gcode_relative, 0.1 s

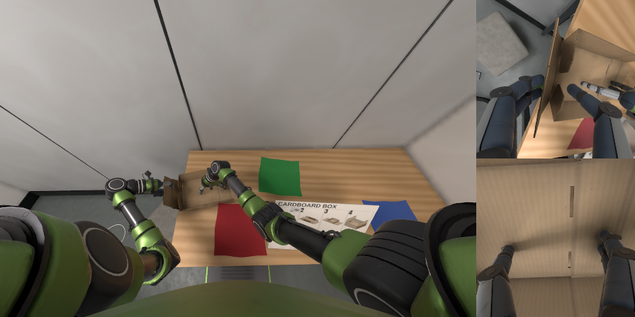R 483 150 16, 0 -1 -100, 27 -96 1, 126, tips 0 -75 145, 12 74 147, -12 74 147. L 445 373 112, 24 -28 -93, 33 -88 35, 35, tips 0 27 146, 12 -25 147, -12 -26 147. Base. Camera 101 1 907, 56 0 -83, -1 -100 0

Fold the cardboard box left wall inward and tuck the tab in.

T1 G91 G1 X0.0 Y0.0 Z0.0 A0.0 B0.0 C0.0 S116.8
T2 G91 G1 X1.5 Y-5.1 Z2.0 A0.6 B0.3 C-0.2 S34.3
T2 M100 (index) 0.0 -0.2 -1.1
